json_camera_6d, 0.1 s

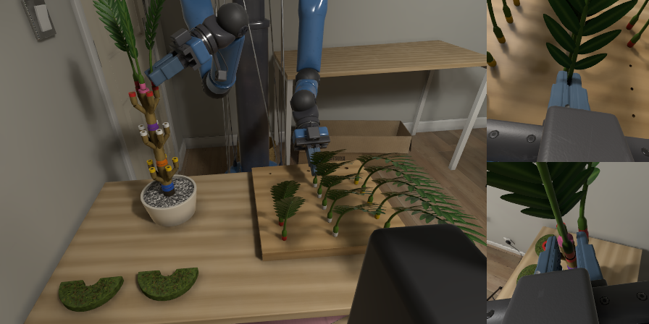R -196 -189 646, -77 62 -15, -51 -45 74, 22. L 203 23 811, 9 92 -37, -100 9 -2, 4. Base. Camera 1264, -6 -84 -55
{"right": {"position": [-0.196, -0.189, 0.646], "rotation": [-0.389, -0.643, -0.660, -0.509, -0.447, 0.736], "gripper": 0.022}, "left": {"position": [0.203, 0.023, 0.811], "rotation": [-0.018, -0.371, -0.928, -0.996, 0.092, -0.018], "gripper": 0.004}, "base": [0.000, 0.000, 0.000]}

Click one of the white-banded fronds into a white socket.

{"right": {"position": [-0.196, -0.188, 0.646], "rotation": [-0.390, -0.641, -0.661, -0.509, -0.448, 0.735], "gripper": 0.022}, "left": {"position": [0.203, 0.022, 0.811], "rotation": [-0.014, -0.386, -0.922, -0.996, 0.087, -0.022], "gripper": 0.000}, "base": [0.000, 0.000, 0.000]}
